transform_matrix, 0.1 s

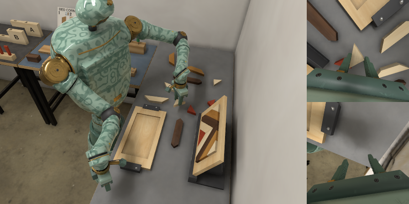R 426 -362 95, -1 -1 -100, 89 -45 -1, 60. L 385 247 76, 0 0 -100, -88 48 0, 38. Base. Camera 867 -592 1063, -43 54 -72, 78 62 0
right matrix: 0.451 0.892 -0.012 0.426 0.892 -0.451 -0.006 -0.362 -0.011 -0.009 -1.000 0.095; gripper: 0.060
left matrix: -0.477 -0.879 0.003 0.385 -0.879 0.477 -0.004 0.247 0.002 -0.004 -1.000 0.076; gripper: 0.038
base: 0.000 0.000 0.000

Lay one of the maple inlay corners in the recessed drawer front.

right matrix: 0.451 0.892 -0.012 0.426 0.892 -0.451 -0.005 -0.363 -0.010 -0.009 -1.000 0.095
left matrix: -0.783 -0.622 0.004 0.373 -0.622 0.783 -0.013 0.206 0.005 -0.012 -1.000 0.075; gripper: 0.032
base: 0.000 0.000 -0.001
